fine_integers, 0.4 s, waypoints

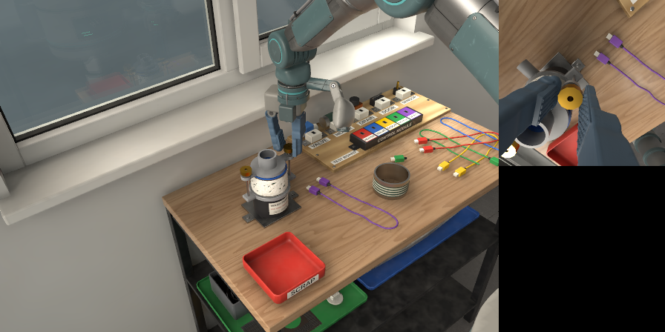R 699 -89 153, -1 0 -100, -87 -49 0, 25. Camera 25 460 783, 67 -42 -61, -58 -81 -8
69948,-8924,15287,27113,-15864,-122,2536

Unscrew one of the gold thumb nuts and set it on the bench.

69498,-10068,17220,25566,-18250,-141,0
